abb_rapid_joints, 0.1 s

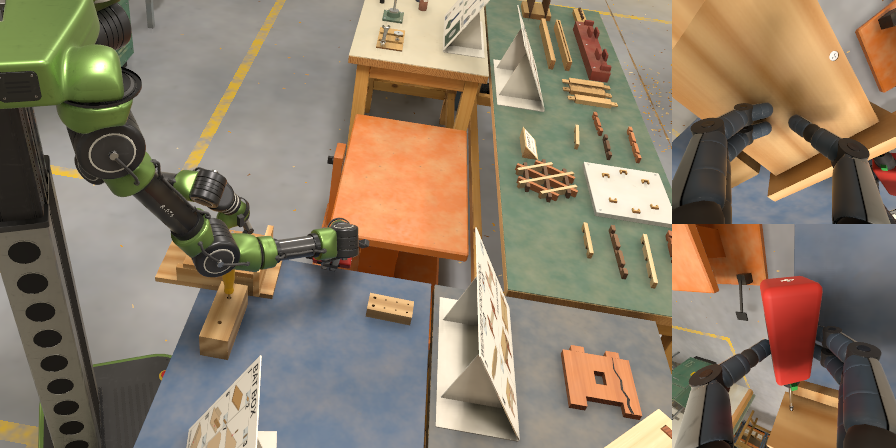R joints -9 24 59 62 -66 104, 620 3 831, 0 38 -92, -36 -86 -35, 35, tips 0 -20 140, 12 31 148, -12 31 148. L joints -44 -12 118 -35 -87 -118, 355 37 874, -1 -1 -100, 93 36 -1, 17, tips 0 13 141, 12 -20 143, -12 -20 143. Torso joints 677. Base. Camera 104 -1306 2108, 29 72 -64, 95 -30 9
T_ROB_R: MoveAbsJ [-8.6,24.2,58.5,61.6,-65.9,104.2], vmax, fine, tool0;
T_ROB_R: g_MoveTo 34.6;
T_ROB_R: Set_thumb [0.0,-20.4,140.3];
T_ROB_R: Set_index [11.5,31.4,148.0];
T_ROB_R: Set_middle [-11.5,31.3,148.1];
T_ROB_L: MoveAbsJ [-44.4,-12.5,117.6,-35.3,-86.8,-118.2], vmax, fine, tool0;
T_ROB_L: g_MoveTo 16.6;
T_ROB_L: Set_thumb [0.0,13.5,140.9];
T_ROB_L: Set_index [11.5,-20.0,142.9];
T_ROB_L: Set_middle [-11.5,-20.5,142.9];
Set_torso [677.4];
Set_base [0.0,0.0,0.0];

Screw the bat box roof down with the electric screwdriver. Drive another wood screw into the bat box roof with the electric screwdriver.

T_ROB_R: MoveAbsJ [-8.9,24.0,58.8,61.2,-66.1,105.3], vmax, fine, tool0;
T_ROB_R: g_MoveTo 19.9;
T_ROB_R: Set_thumb [0.0,7.7,126.3];
T_ROB_R: Set_index [11.5,0.3,137.9];
T_ROB_R: Set_middle [-11.5,-0.9,137.0];
T_ROB_L: MoveAbsJ [-44.5,-12.8,114.6,-36.1,-84.3,-116.1], vmax, fine, tool0;
T_ROB_L: g_MoveTo 32.3;
T_ROB_L: Set_thumb [0.0,25.0,145.2];
T_ROB_L: Set_index [11.5,-23.8,146.4];
T_ROB_L: Set_middle [-11.5,-23.4,146.7];
Set_torso [675.8];
